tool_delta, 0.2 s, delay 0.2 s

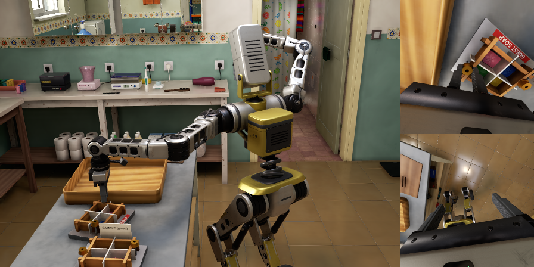R 221 467 2070, 0 100 0, 85 0 52, 110. L -385 755 1354, 0 100 0, 9 0 -100, 23. Base. Camera 831, -1 35 94, 100 3 0

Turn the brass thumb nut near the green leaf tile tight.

R500500500 L499501500500500500515 B500500500
